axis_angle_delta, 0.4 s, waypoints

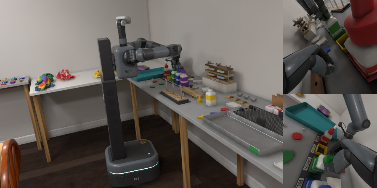R 519 139 129, 1 -1 -100, 13 99 -1, 28, tips 17 24 123, 26 69 124, 6 68 124, -13 40 60. L 600 282 19, 1 0 -100, -14 99 0, 4, tips 17 -36 123, 24 -57 124, 6 -57 124, -14 -42 57. Base. Camera -246 -2224 669, 17 94 -29, 97 -21 -10

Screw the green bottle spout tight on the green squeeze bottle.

right position: -0.2 0.2 -0.1; rotation: 0.02 -0.01 -1.00 43.8; gripper: 1.3; thumb: 0.2 1.5 -0.4; index: -0.1 -0.7 -0.2; middle: 0.0 -0.8 -0.3; ring: 0.0 0.1 -0.3
left position: 0.0 0.0 0.0; gripper: 0.0; thumb: 0.0 -0.9 -0.3; index: 0.0 0.5 -0.1; middle: 0.0 0.5 -0.2; ring: 0.0 0.1 0.0
base: 0.0 0.0 0.0
